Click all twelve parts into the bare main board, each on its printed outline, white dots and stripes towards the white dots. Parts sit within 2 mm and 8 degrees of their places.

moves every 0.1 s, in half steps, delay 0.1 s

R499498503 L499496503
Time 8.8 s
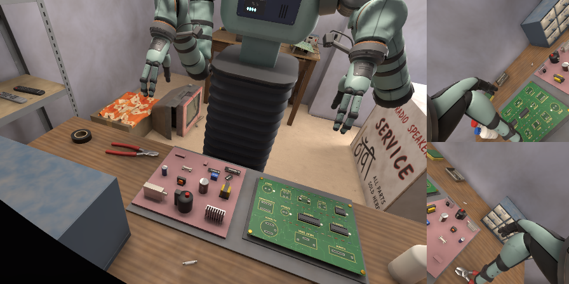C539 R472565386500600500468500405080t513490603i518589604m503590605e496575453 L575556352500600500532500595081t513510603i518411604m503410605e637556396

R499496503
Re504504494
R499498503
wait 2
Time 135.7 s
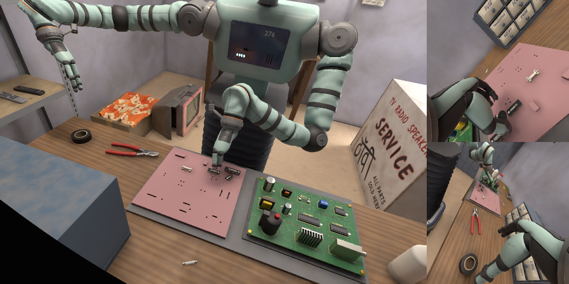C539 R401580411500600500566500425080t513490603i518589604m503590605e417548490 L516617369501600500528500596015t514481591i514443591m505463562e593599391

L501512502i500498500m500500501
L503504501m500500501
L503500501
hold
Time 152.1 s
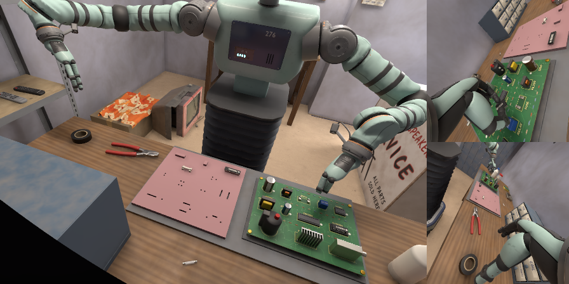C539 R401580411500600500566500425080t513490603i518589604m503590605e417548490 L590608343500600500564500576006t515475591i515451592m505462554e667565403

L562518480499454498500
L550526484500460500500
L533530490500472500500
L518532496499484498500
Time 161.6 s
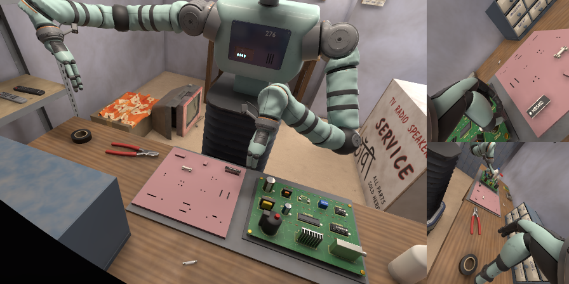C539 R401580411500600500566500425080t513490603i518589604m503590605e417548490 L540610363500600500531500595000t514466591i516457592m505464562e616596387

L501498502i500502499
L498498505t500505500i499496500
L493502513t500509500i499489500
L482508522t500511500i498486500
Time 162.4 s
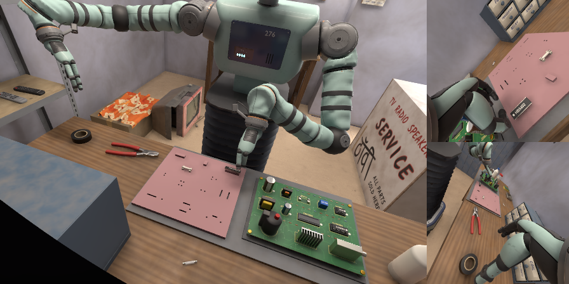C539 R401580411500600500566500425080t513490603i518589604m503590605e417548490 L533615369500600500532500595013t514479590i514443592m505464562e610599390

L498520505
L501518502
L501512502
L503506501
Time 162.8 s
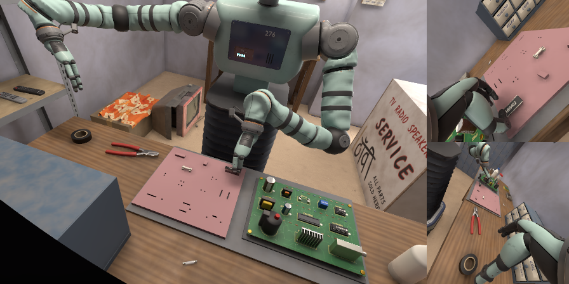C539 R401580411500600500566500425080t513490603i518589604m503590605e417548490 L532619370500600500532500595014t514479590i514442592m505464562e611599390

hold
hold
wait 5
L501496502
L500496504e496498496
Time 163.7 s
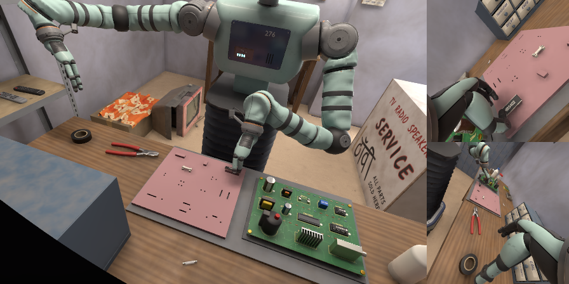C539 R401580411500600500566500425080t513490603i518589604m503590605e417548490 L532619370500600500532500595014t514479590i514442592m505464562e611599390

L496494506e492498497
L496492509e489502501
L496492509
L496496506
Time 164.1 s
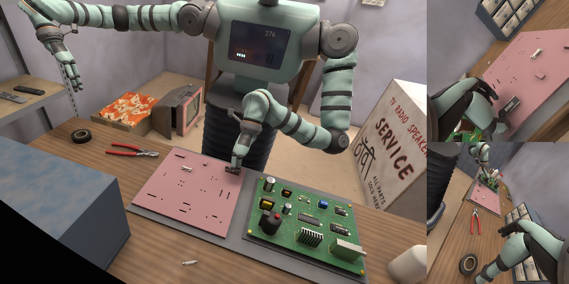C539 R401580411500600500566500425080t513490603i518589604m503590605e417548490 L531619371500600500532500595014t514479590i514442592m505464562e610599390

hold
L503500501
L503502501
L503502501
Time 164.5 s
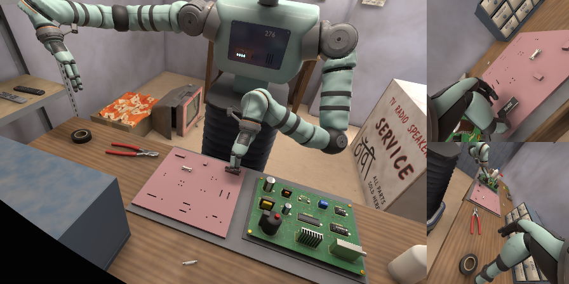C539 R401580411500600500566500425080t513490603i518589604m503590605e417548490 L531619371500600500532500595014t514479590i514442592m505464562e609599390

hold
L501500502
hold
hold
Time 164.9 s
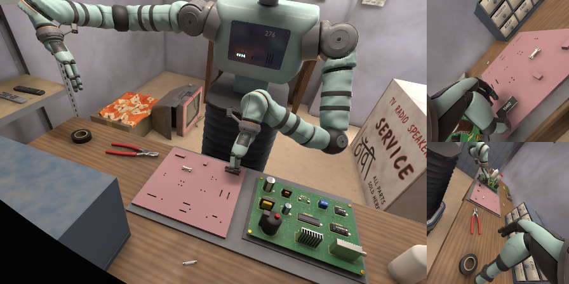C539 R401580411500600500566500425080t513490603i518589604m503590605e417548490 L531620371500600500532500595014t514479590i514442592m505464562e609599390

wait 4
L504500500
L504502498
L503508496
L502516495
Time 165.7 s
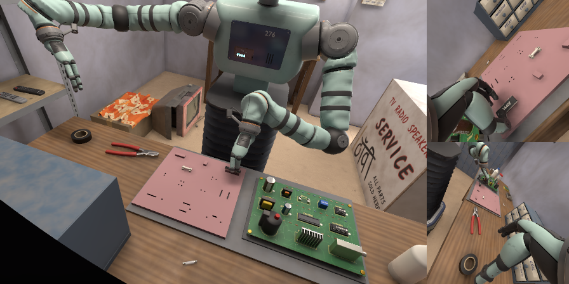C539 R401580411500600500566500425080t513490603i518589604m503590605e417548490 L531621371500600500532500595014t514479590i514442592m505464562e610599389

L503518496499498503500
L502516499
L503512501500500500500
L503506501
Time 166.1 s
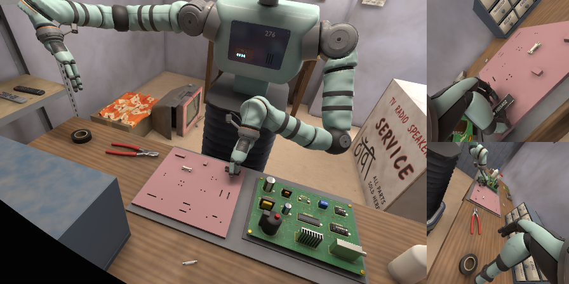C539 R401580411500600500566500425080t513490603i518589604m503590605e417548490 L531625370500600500531500595014t514479590i514442592m505464562e612599389

hold
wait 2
Lt500495500i500505500
hold
Li501505500
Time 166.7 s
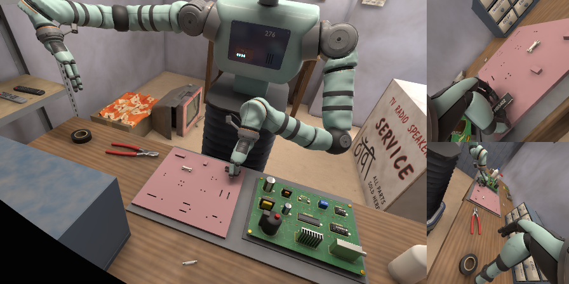C539 R401580411500600500566500425080t513490603i518589604m503590605e417548490 L531625370500600500531500595010t514477591i514445592m505464562e612599389

Lt500501500i500505500
Lt500503500i501505500
Li501505500
Li501505500
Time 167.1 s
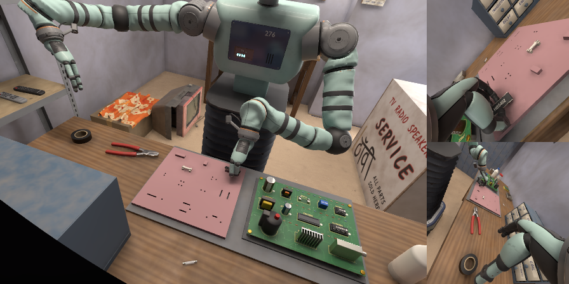C539 R401580411500600500566500425080t513490603i518589604m503590605e417548490 L531625370500600500531500595008t514477591i515450592m505464562e612599389

Lt500498500i500501499
Lt500496499i500503498m500500499
Li500503497m500500497
L502496504t501496499i501505498
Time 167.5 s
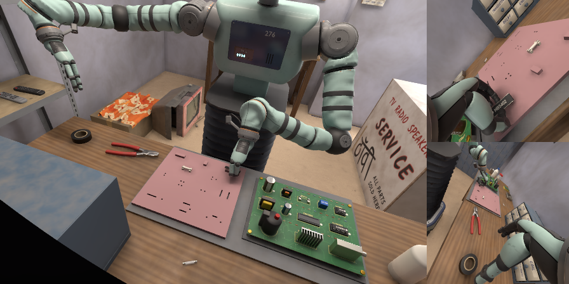C539 R401580411500600500566500425080t513490603i518589604m503590605e417548490 L531625370500600500531500595006t514476591i515451592m505463561e612599389

L501492502m500500497
L503482501m500500497
L503468501e494498496
L509456496t500497498m500500497e495496494
